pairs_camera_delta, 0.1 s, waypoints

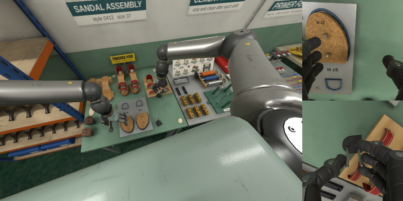R 64 -70 757, 0 53 85, -76 -55 34, 21, tips 0 -19 144, 23 15 145, 0 20 147, -23 15 146. L -221 138 640, 0 52 85, -98 17 -10, 96, tips 0 58 145, 23 -55 147, 0 -56 146, -23 -56 147. Base. Head -19 58. Camera 712, 0 -53 -85

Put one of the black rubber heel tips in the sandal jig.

R: position x=-29 y=+3 z=-11 rotation rx=-0.1 ry=-13.6 rz=-22.0 grip=-15 thumb thumb_x=+0 thumb_y=+6 thumb_z=-2 index index_x=+0 index_y=-2 index_z=+0 middle middle_x=+0 middle_y=-5 middle_z=-1 ring ring_x=+0 ring_y=-2 ring_z=+0 | L: position x=-48 y=+10 z=-12 rotation rx=-0.1 ry=-0.9 rz=-0.6 grip=+2 thumb thumb_x=+0 thumb_y=+1 thumb_z=+0 index index_x=+0 index_y=+0 index_z=+0 middle middle_x=+0 middle_y=-1 middle_z=+0 ring ring_x=+0 ring_y=+0 ring_z=+0 | base forward=+0 left=+0 turn_left=+0.0 | head pan=-0.7 tilt=-0.1
